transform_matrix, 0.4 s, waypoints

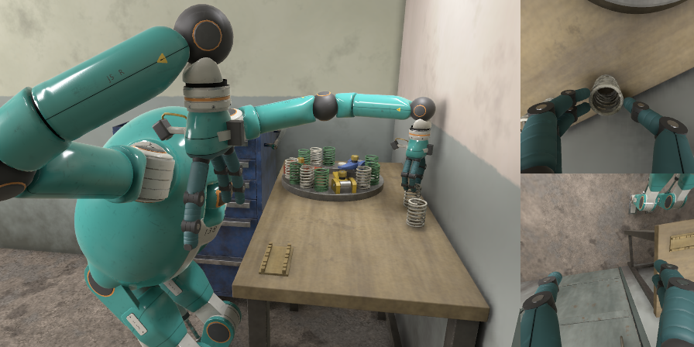R 328 -418 1069, 0 0 -100, 0 100 0, 126, tips 0 -75 146, 12 74 147, -12 74 147. L 666 339 877, 0 1 -100, 43 90 1, 46, tips 0 31 144, 12 -32 146, -12 -32 146. Base. Camera 535 -867 1287, -28 91 -31, 96 29 -2
right matrix: -1.000 -0.001 -0.002 0.328 -0.001 1.000 0.004 -0.418 0.002 0.004 -1.000 1.069; gripper: 0.126; thumb: 0.000 -0.075 0.146; index: 0.012 0.074 0.147; middle: -0.012 0.074 0.147
left matrix: -0.902 0.431 0.005 0.666 0.431 0.902 0.009 0.339 -0.001 0.010 -1.000 0.877; gripper: 0.046; thumb: 0.000 0.031 0.144; index: 0.012 -0.032 0.146; middle: -0.012 -0.032 0.146
base: 0.000 0.000 0.000

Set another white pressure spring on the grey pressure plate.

right matrix: -1.000 0.000 0.001 0.328 0.000 1.000 0.000 -0.419 -0.001 0.000 -1.000 1.069
left matrix: -0.899 0.439 0.002 0.666 0.439 0.899 0.000 0.339 -0.002 0.001 -1.000 0.865; gripper: 0.052; thumb: 0.000 0.035 0.145; index: 0.012 -0.035 0.146; middle: -0.012 -0.034 0.147
